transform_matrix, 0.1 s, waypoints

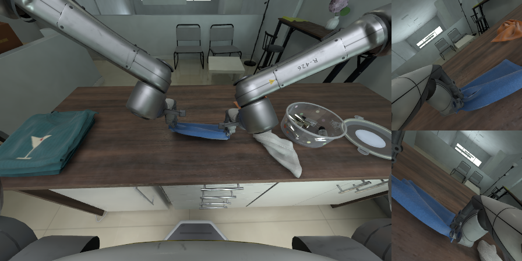R 503 -136 954, 8 3 -100, 100 1 8, 0, tips 16 36 133, 24 50 134, 5 51 135, -11 51 132. L 524 94 985, 8 -4 -100, -100 5 -8, 0, tips 16 -35 134, 24 -51 135, 8 -52 136, -11 -51 132. Base. Head 0 49. Camera 134 0 1379, 66 0 -75, 0 -100 0
right matrix: -0.014 0.997 0.077 0.503 0.999 0.011 0.030 -0.136 0.029 0.078 -0.997 0.954; gripper: 0.000; thumb: 0.016 0.036 0.133; index: 0.024 0.050 0.134; middle: 0.005 0.051 0.135; ring: -0.011 0.051 0.132
left matrix: -0.051 -0.996 0.078 0.524 -0.998 0.049 -0.037 0.094 0.033 -0.079 -0.996 0.985; gripper: 0.000; thumb: 0.016 -0.035 0.134; index: 0.024 -0.051 0.135; middle: 0.008 -0.052 0.136; ring: -0.011 -0.051 0.132
base: 0.000 0.000 0.000
head: 0.001 0.849

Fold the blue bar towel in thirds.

right matrix: -0.022 0.997 0.079 0.503 0.999 0.020 0.031 -0.136 0.029 0.080 -0.996 0.955; thumb: 0.021 0.075 0.114; index: 0.018 0.029 0.122; middle: 0.005 0.039 0.127
left matrix: -0.052 -0.996 0.078 0.526 -0.998 0.049 -0.037 0.094 0.033 -0.080 -0.996 0.988; thumb: 0.021 -0.076 0.114; index: 0.018 -0.029 0.123; middle: 0.005 -0.039 0.128; ring: -0.011 -0.052 0.132
head: 0.014 0.841
